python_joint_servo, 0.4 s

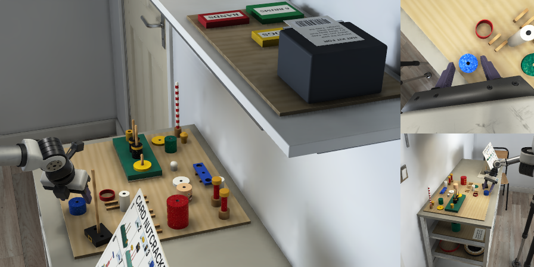R joints 116 92 -110 129 -76 54 -56, 508 -192 55, 25 42 -87, 85 -52 0, 60. Torso joints 678. Base. Camera 351 -1685 1044, 28 83 -48, 95 -32 -1
arm.servo_j([2.029, 1.601, -1.917, 2.255, -1.331, 0.950, -0.974])
arm.gripper.move(0.060)
torso.move(0.678)
base.move(0.000, 0.000, 0.000)

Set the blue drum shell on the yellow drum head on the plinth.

arm.servo_j([2.016, 1.580, -1.966, 2.237, -1.370, 0.921, -0.978])
torso.move(0.675)
